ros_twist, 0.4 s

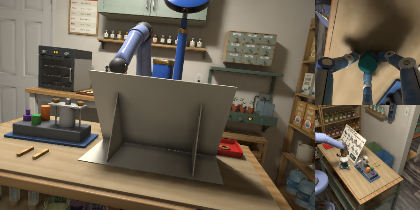R 417 85 32, 0 -1 -100, 98 22 0, 41, tips 0 -28 146, 25 14 146, -26 15 146. Base. Camera 1144 658 313, -87 -45 -18, -47 88 11

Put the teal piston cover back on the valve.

twist: {linear: {x: 0.000, y: 0.000, z: 0.000}, angular: {x: 0.00, y: 0.00, z: 0.00}}
gripper: {position: 0.020}
thumb: {thumb_x: 0.000, thumb_y: 0.002, thumb_z: 0.000}
index: {index_x: 0.001, index_y: -0.001, index_z: 0.001}
middle: {middle_x: 0.010, middle_y: -0.006, middle_z: 0.000}
cmd_vel: {linear: {x: 0.000, y: 0.000}, angular: {z: 0.000}}
